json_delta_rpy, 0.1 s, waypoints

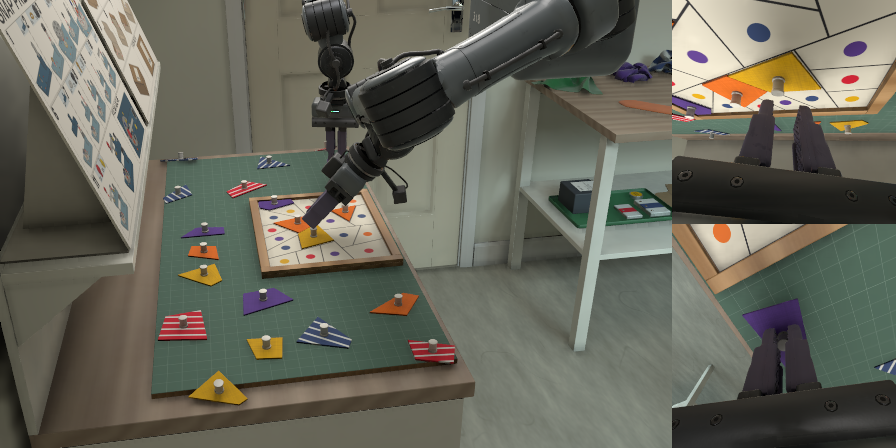R 325 -208 922, 0 0 -100, 97 -26 0, 11. L 410 46 915, 62 -18 -76, 36 93 7, 22. Base. Camera 574 1246 1499, -15 -88 -44, -99 17 -1

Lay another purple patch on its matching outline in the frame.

{"right": {"position": {"x": 7.0, "y": 34.3, "z": 6.0}, "rotation": {"roll": 0.2, "pitch": 0.2, "yaw": 0.5}, "grip": 0.00}, "left": {"position": {"x": 12.6, "y": 34.2, "z": 3.5}, "rotation": {"roll": -0.1, "pitch": -0.9, "yaw": 0.1}, "grip": 0.32}, "base": {"forward": 0.2, "left": 0.5, "turn_left": 0.0}}
